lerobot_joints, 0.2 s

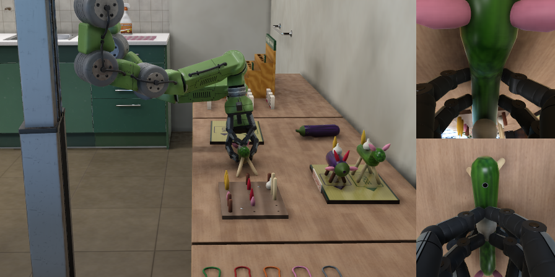R joints -23 -6 66 41 128 122 -13, 523 -52 97, 10 -14 -99, -99 12 -12, 0, tips 18 -7 146, 18 6 146, -18 11 145, -18 -8 145. L joints -11 9 22 64 66 -104 -145, 533 -24 33, 3 -56 -83, 99 -12 11, 28, tips 19 22 146, 18 -22 146, -18 -22 146, -18 22 146. Torso joints 778. Base. Camera 142 -1916 646, 14 95 -27, 99 -14 0
{"right_j1.pos": -23.2, "right_j2.pos": -5.7, "right_j3.pos": 65.7, "right_j4.pos": 40.8, "right_j5.pos": 128.5, "right_j6.pos": 121.8, "right_j7.pos": -12.9, "right_grip.pos": 0, "right_thumb_x.pos": 18.2, "right_thumb_y.pos": -7.2, "right_thumb_z.pos": 146.0, "right_index_x.pos": 18.4, "right_index_y.pos": 5.6, "right_index_z.pos": 146.5, "right_middle_x.pos": -18.4, "right_middle_y.pos": 10.5, "right_middle_z.pos": 145.4, "right_ring_x.pos": -18.4, "right_ring_y.pos": -8.0, "right_ring_z.pos": 144.7, "left_j1.pos": -10.5, "left_j2.pos": 9.4, "left_j3.pos": 21.5, "left_j4.pos": 63.7, "left_j5.pos": 65.8, "left_j6.pos": -104.4, "left_j7.pos": -145.1, "left_grip.pos": 23, "left_thumb_x.pos": 18.7, "left_thumb_y.pos": 22.3, "left_thumb_z.pos": 145.9, "left_index_x.pos": 18.4, "left_index_y.pos": -22.2, "left_index_z.pos": 145.9, "left_middle_x.pos": -18.4, "left_middle_y.pos": -22.3, "left_middle_z.pos": 145.7, "left_ring_x.pos": -18.4, "left_ring_y.pos": 22.2, "left_ring_z.pos": 146.1, "t1.pos": 777.9, "forward.pos": 0.0, "left.pos": 0.0, "turn_left.pos": 0.0}

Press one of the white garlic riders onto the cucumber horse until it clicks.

{"right_j1.pos": -23.3, "right_j2.pos": -5.6, "right_j3.pos": 64.9, "right_j4.pos": 40.0, "right_j5.pos": 127.6, "right_j6.pos": 121.6, "right_j7.pos": -12.7, "right_grip.pos": 0, "right_thumb_x.pos": 18.1, "right_thumb_y.pos": -7.0, "right_thumb_z.pos": 144.9, "right_index_x.pos": 18.4, "right_index_y.pos": 4.2, "right_index_z.pos": 145.1, "right_middle_x.pos": -18.4, "right_middle_y.pos": 4.5, "right_middle_z.pos": 144.9, "right_ring_x.pos": -18.4, "right_ring_y.pos": -3.9, "right_ring_z.pos": 144.7, "left_j1.pos": -10.3, "left_j2.pos": 9.5, "left_j3.pos": 21.7, "left_j4.pos": 63.8, "left_j5.pos": 66.0, "left_j6.pos": -104.9, "left_j7.pos": -144.9, "left_grip.pos": 11, "left_thumb_x.pos": 18.7, "left_thumb_y.pos": -0.2, "left_thumb_z.pos": 136.4, "left_index_x.pos": 18.4, "left_index_y.pos": 9.9, "left_index_z.pos": 130.5, "left_middle_x.pos": -18.4, "left_middle_y.pos": 9.5, "left_middle_z.pos": 131.2, "left_ring_x.pos": -18.4, "left_ring_y.pos": -10.5, "left_ring_z.pos": 130.5, "t1.pos": 777.4, "forward.pos": 0.0, "left.pos": 0.0, "turn_left.pos": 0.0}
